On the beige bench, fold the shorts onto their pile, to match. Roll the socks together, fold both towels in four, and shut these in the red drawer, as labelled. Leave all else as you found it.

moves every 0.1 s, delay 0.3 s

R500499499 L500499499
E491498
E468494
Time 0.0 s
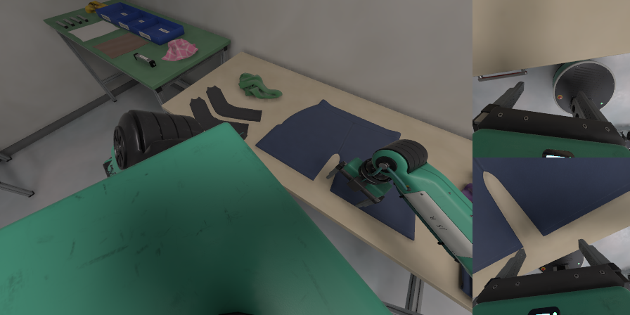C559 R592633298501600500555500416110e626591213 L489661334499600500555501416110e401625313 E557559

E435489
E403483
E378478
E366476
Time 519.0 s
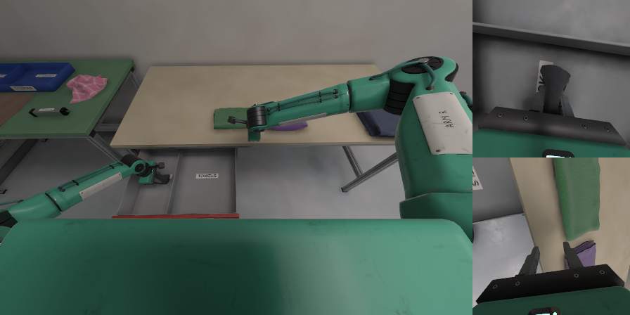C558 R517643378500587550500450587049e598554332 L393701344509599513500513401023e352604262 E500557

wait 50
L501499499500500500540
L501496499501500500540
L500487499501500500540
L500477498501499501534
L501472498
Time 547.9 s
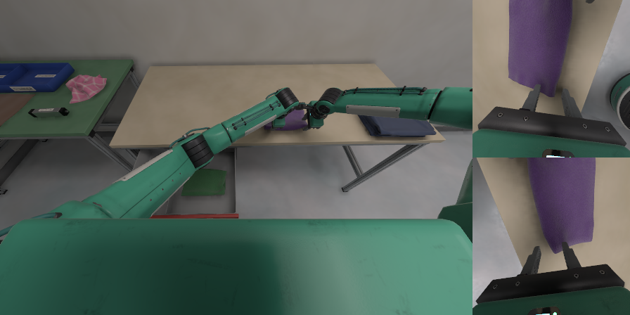C558 R584645393500593538500462593044e634551306 L542647394499593538500538407044e465603321 E500557

R498502501 L499502500
R497505503500499500500 L498505501
R496508505 L498508503
R496509506500499499500 L498511504500499499500
R496511506 L498512503
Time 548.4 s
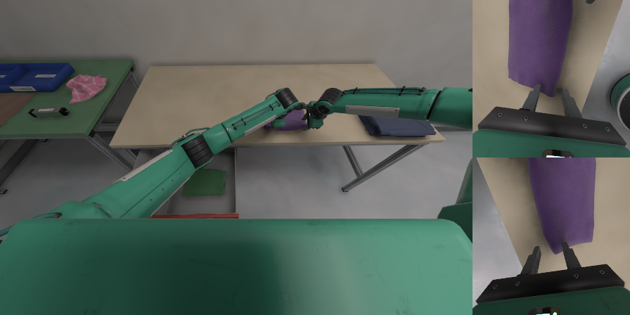C558 R584646394500593538500462593044e633552307 L542647394499593538500538407044e465603321 E500557

R496511506500499500500 L497511503
R496507504e491505509 L498508502
R498504502500499500500e493501507 L498506501
R499502501e496502503
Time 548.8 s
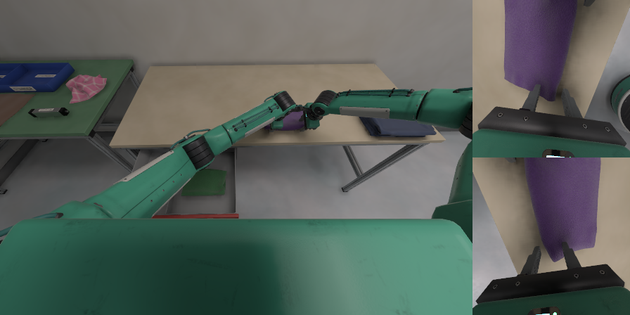C558 R582651396500593537499463593044e630554310 L541652396500593537502537407044e466604321 E500557

hold
R499499499
hold
hold
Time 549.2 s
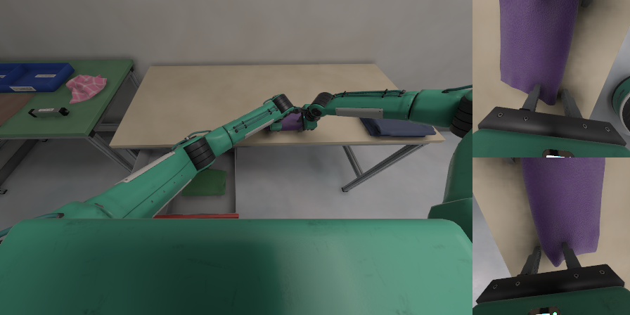C558 R582654398499593537497463593044e628555312 L541655397500593537501537407044e467604320 E500557

R499499499 L498499500
L499500500
R499500499 L499500499
L499500499
R499500500
R499500500 L499500499
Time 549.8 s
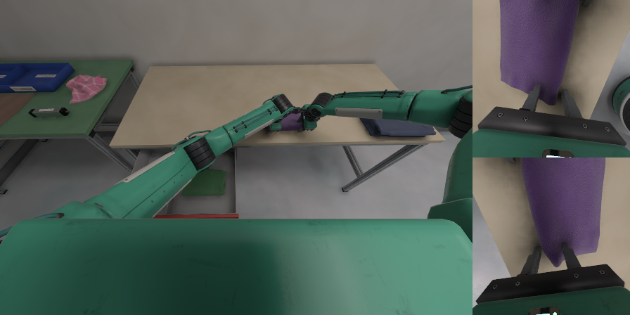C558 R582654398499593537497463593044e628555312 L541656397500593537501537407044e467604320 E500557

hold
hold
hold
L499500500
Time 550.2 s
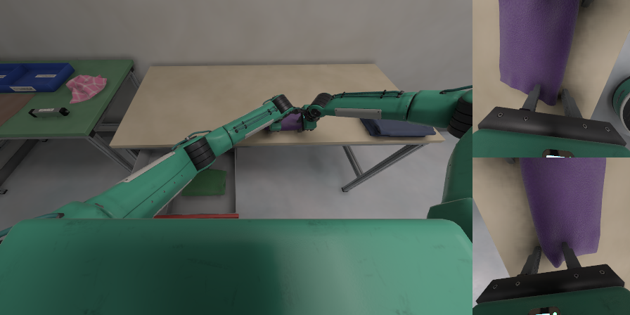C558 R582654398499593537497463593044e628556312 L541656397500593538501538407044e467604320 E500557

R499500499
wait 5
R500502501495501500500 L499501501495499500500
R499502503491501500490 L500502502492499500490
R499502505497500500500 L500501504498499500500
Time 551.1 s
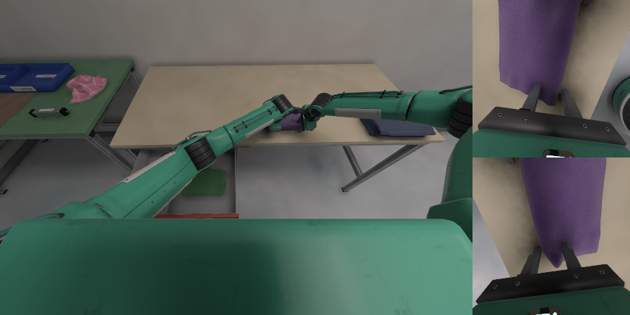C558 R582654399499593537497463593044e628556312 L541656397500593537501537407044e467604320 E500557

R499500506506500500482 L499500505506500500486
R500499504511500500500 L499499504510500500500
R499499503512500500495 L499499503512500499495
R499500503512500500500 L498499503512500500500
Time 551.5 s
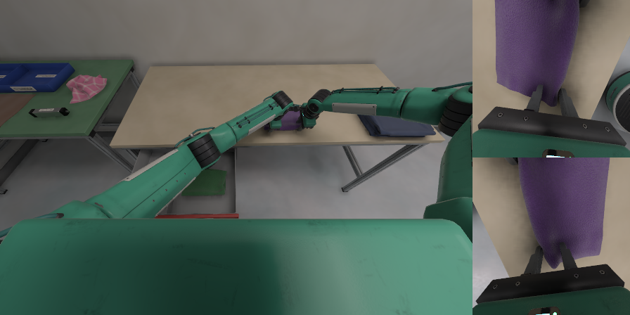C558 R582655400499595531498469595034e625557314 L541657399499595532503532405034e471601320 E500557

R500500502512500500496 L498500503512500500496
R499500502512500501500 L499499502512500500500
R499500501512500501497 L499499502512500500497
R499501502513500500500 L499500502512500500500
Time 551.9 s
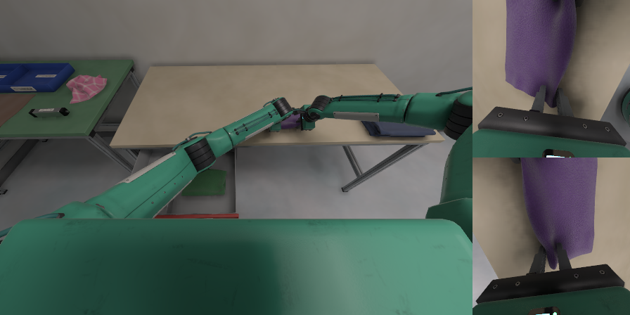C558 R582655402499589546498454589022e628558312 L541657401499588547502547412022e467605320 E500557

R499501501512500500497e506515492 L499500501512500500497
R499501501507500500500
R499502501 L499501501
R499502501496500500500 L499501501496500500500
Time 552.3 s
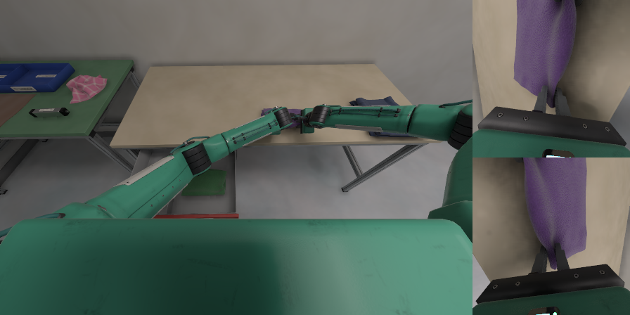C558 R582654403499578562498438578017e632563308 L541656402499578562502562422016e463609319 E500557

R499502501491500500500 L499501501491500499500
R499502501488500500500 L499501500488500499500
R499502500488500500500 L499501499488500500500
R500501499488500500500 L499500499488500500500
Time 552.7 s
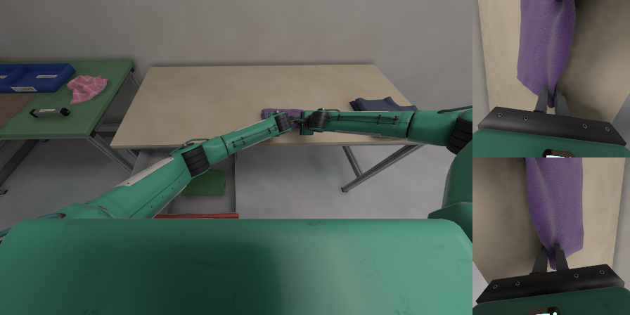C558 R582655404499576565498435576015e633564308 L541657402498576565502565424014e462610319 E500557

R500501499488500500500e491500508 L499500499488500500500
R499501499488500499500 L499500499488500500500
R500501498488500499492 L499500499488500499493
R500500499489500500492 L499499500489500499493
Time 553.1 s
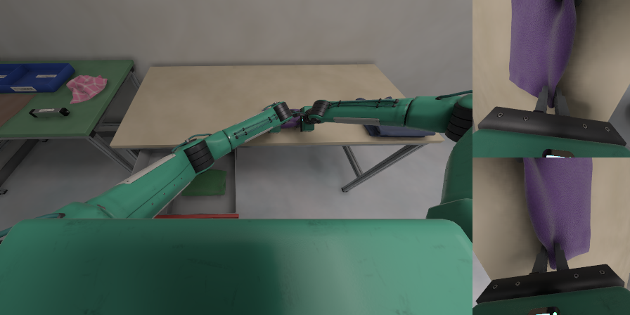C558 R582655403499586550498450586016e628558312 L541657402499586550502550414014e466606320 E500557

R499499499491500500494 L499498500491500500495
R499500498495500500494 L499499499495500500495
R499501498498500500494
hold
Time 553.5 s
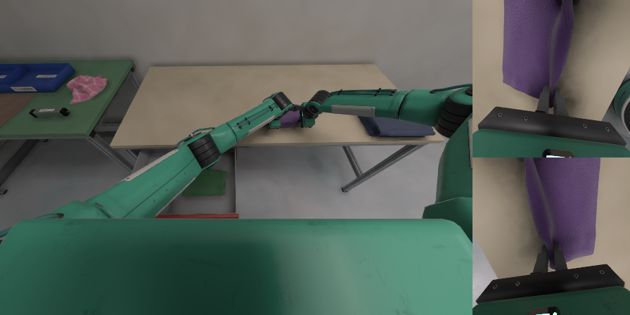C558 R582655404499593535498465593012e625558315 L541657402500594535503535406009e472600321 E500557

hold
L499502498
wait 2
R499496499 L499496499500500500500
R499491499501500499500 L498490500501500500500
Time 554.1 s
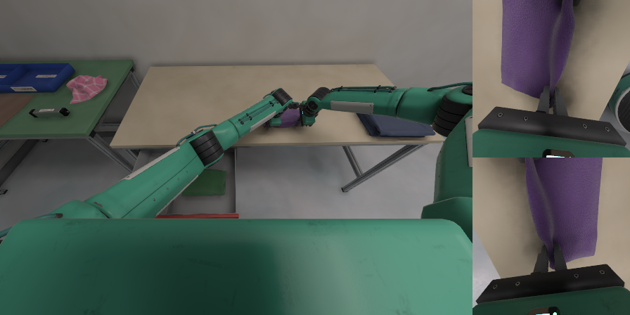C558 R582655404499595532498468595012e624558316 L541656402499595531503531405008e474598321 E500557

R499485500502499499500 L498484500503500500500
R498479501503499500500 L498479500504500500500
R498475501503500500500 L497476500504500500500
R497477499503500500500 L497477499
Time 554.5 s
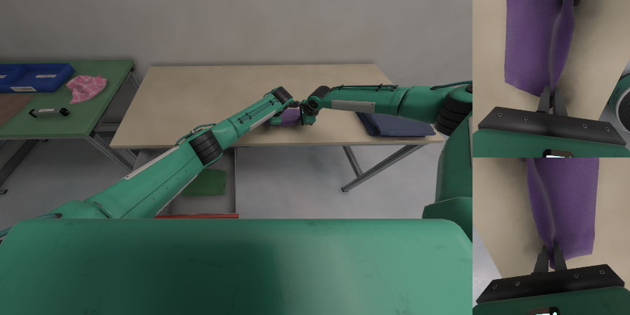C558 R581652403500595533498467595011e624557315 L541654402499595532503532405007e473598321 E500557

R496477499e501491499 L497477499501500500500
R496478499e500489499 L496477499
R496478498e499489500 L495477498501500500500
R495477498e500491499 L494477497e494491506
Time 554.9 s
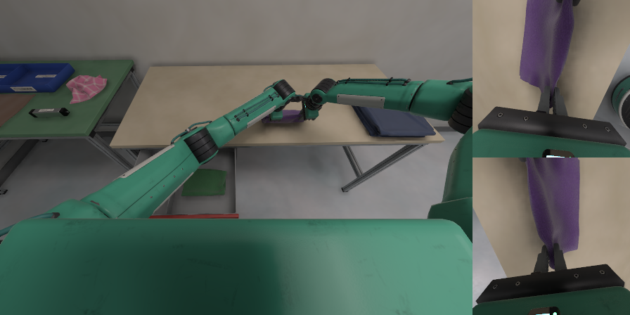C558 R581643404499593537497463593011e627553313 L540644403499593536503536407007e469597323 E500557

R494477497 L493478497
R493478497 L493479497
R492480496499500500500 L492480496499500500500
R491481496498500500500 L491481495498500500500
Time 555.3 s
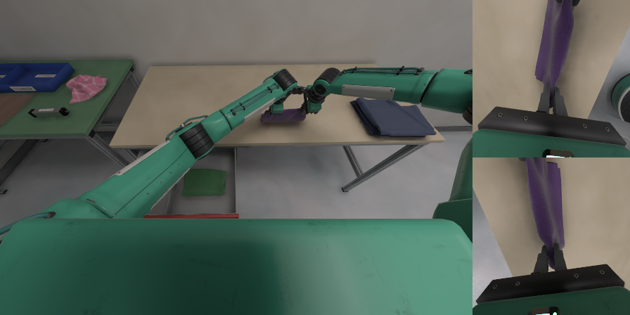C558 R579633404499593537497463593011e628547312 L538634402499593537503537407007e466595325 E500557

R490481495497500500500 L489482494498500500500
R488481493497500499500 L488482493498500500500
R486482491497500499500 L486482492497500500500
R486483491498500500500e494490503 L485483491497500500500
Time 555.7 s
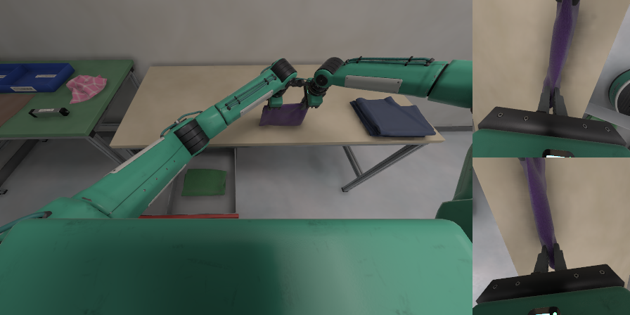C558 R576626402499594535497465594011e628544311 L536627401499594535503535407007e463593327 E500557

R488487493498500500500 L488487492
R491491495 L492491494499500501500
R496496496 L495495497
L498498499
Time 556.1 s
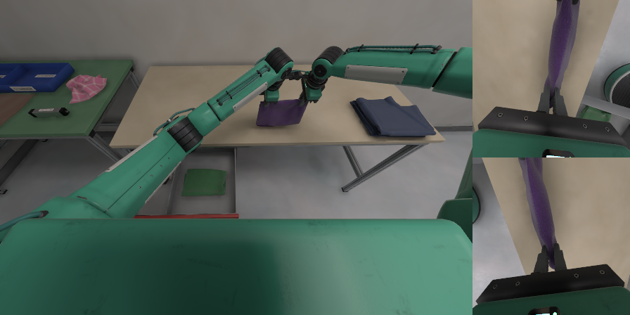C558 R570617399500595531497469595011e627539312 L530619398500595531503531405007e458592329 E500557

R499499499
hold
hold
hold
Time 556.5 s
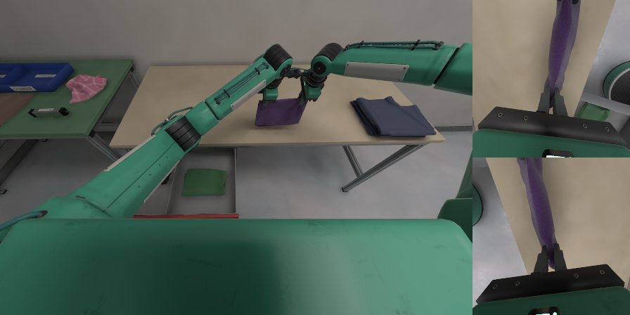C558 R569616398500595530497470595011e626538312 L529617397499595531502531405007e456592329 E500557

hold
hold
hold
hold
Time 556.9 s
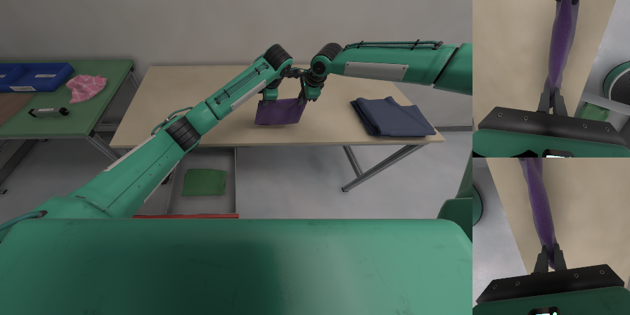C558 R569616398500595530497470595011e626538312 L529617397499595531502531405007e456592329 E500557

hold
hold
hold
hold
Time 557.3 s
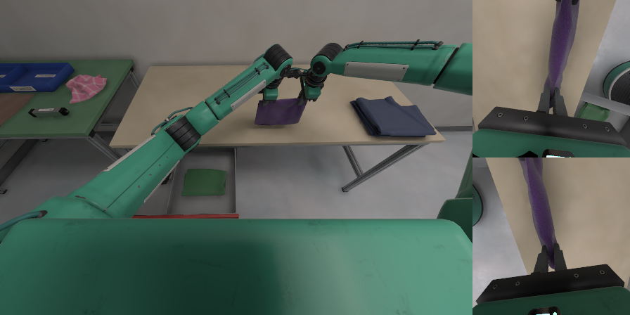C558 R569616398500595530497470595011e626538312 L529617397499595531502531405007e456592329 E500557

hold
hold
hold
hold
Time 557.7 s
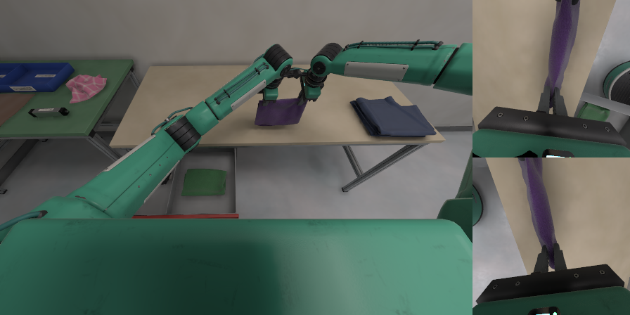C558 R569616398500595530497470595011e626538312 L529617397499595531502531405007e456592329 E500557

hold
hold
hold
hold
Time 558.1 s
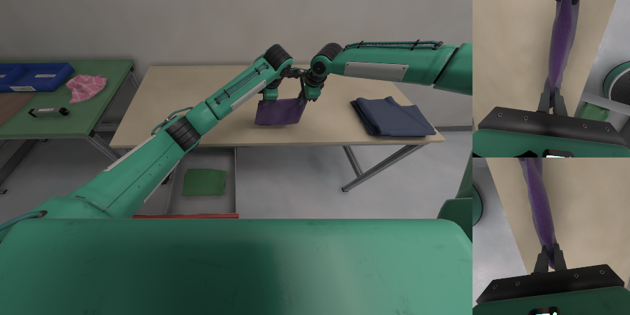C558 R569616398500595530497470595011e626538312 L529617397499595531502531405007e456592329 E500557

hold
hold
hold
hold
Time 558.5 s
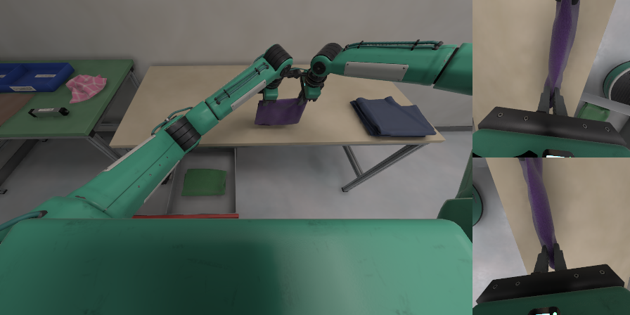C558 R569616398500595530497470595011e626538312 L529617397499595531502531405007e456592329 E500557

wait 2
R492498496 L491498496
R483497494499500500500 L482498494499500499500
R474496492 L474498492
R469496490 L468498490
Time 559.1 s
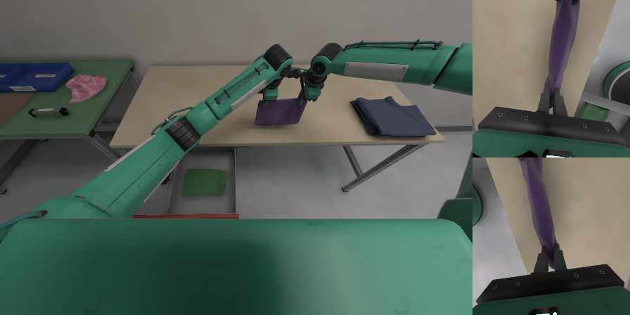C558 R569616398500595530497470595011e626538312 L528617397499595531502531405007e456592329 E500557

R467497488e485496511 L466498489
R467497487499500500500e484495511 L467498488
R468497488e483495511 L468498488499500501500
R468498488 L467498489
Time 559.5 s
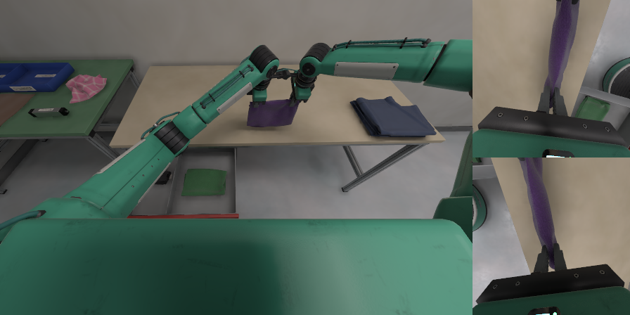C558 R559615395500596530497470595011e622537315 L519617394500595530503530405007e446597329 E500557

R468498488 L467499489499500500500e469504497
R468498487 L467499488e462496499
R468498487499500500500 L468499487498500500500e459488501
R468498487 L468499487e458484500
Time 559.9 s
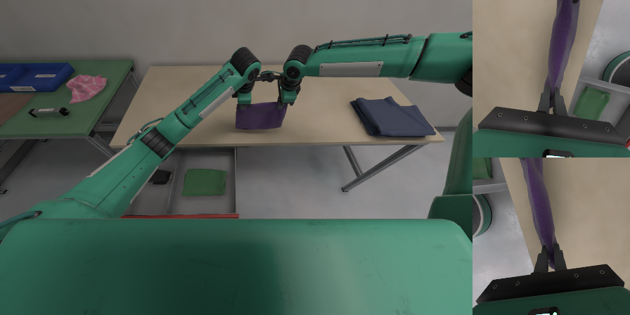C558 R543615390500596529497471596011e615535319 L503616389499595530502530405007e434601327 E500557

R469499487 L468499488e458482499
R469499486 L468499487e459481497
R469498486499499501500 L469500487498500500500e464489493
R469498487 L469499487
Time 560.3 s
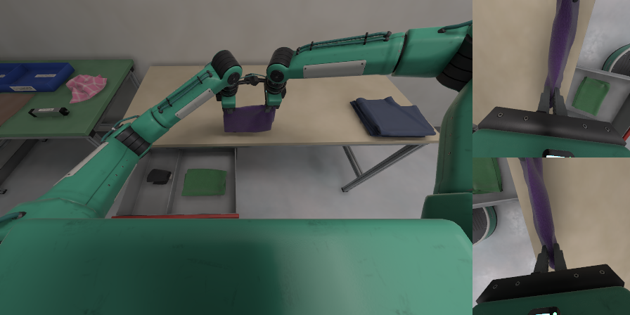C558 R530614385500596528497472596011e607533324 L489616384499596529503529404007e416598327 E500557

R469500486499500500500 L469500486
R469500485 L468501486
R468501484e473499509 L467502485499500500500
R466503483e471500509 L466504484
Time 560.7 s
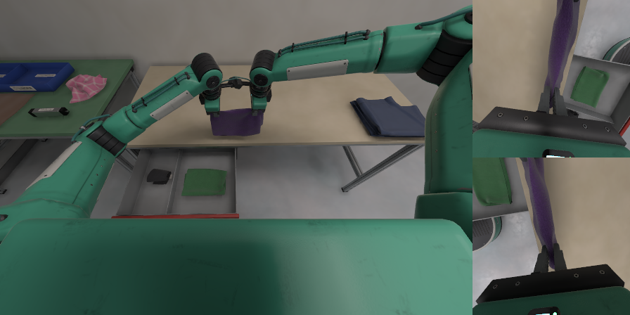C558 R516614379499596527497473596011e599532328 L476616378500596528503528404007e400593324 E500557

R465504483e470503509 L465505484
R466506483499501500500e471504508 L466506483499500500500
R468507483 L468507483
R469509483 L469510484
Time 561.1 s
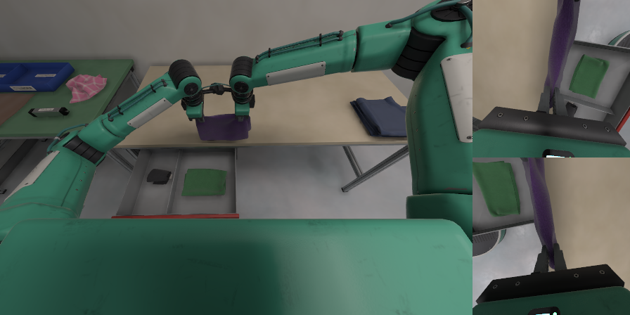C558 R502616373499596527497473596011e588532332 L461618372500596527503527404007e386594316 E500557

R472510484 L472510486499500500500
R475510485 L475511486
R480511487 L480512488
R484513489e481507502 L483513490499500501500
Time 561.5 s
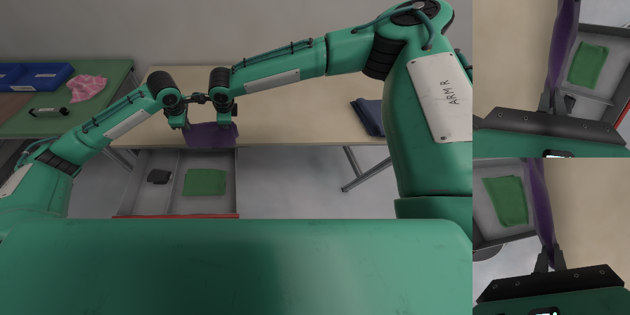C558 R487620366500597526498474597011e575534335 L447622365500596527502527404007e373595305 E500557

R487518492 L487518492
R489524493501500501500 L490524493501500500500
R492530494502500501500 L492530494502500500500
R495533495502500500500 L494533495502500500500
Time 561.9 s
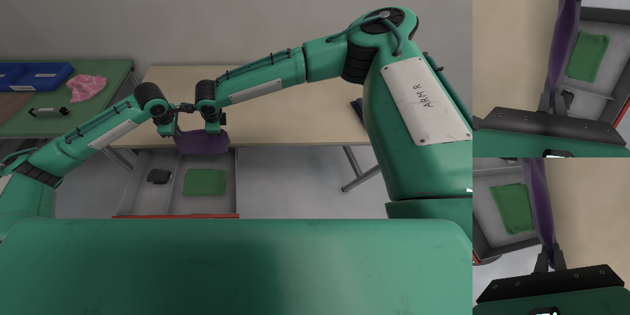C558 R478625361500596526498474596011e565537337 L438627361500597526502526403007e365595296 E500557

R497534496502500500500e487520502 L497533497502500500500e500515485
R500533497503500500500 L500532499503500500500e502515488
R501531498503500500500 L502532499503500500500
R501530499503500501500 L502531499503500500500
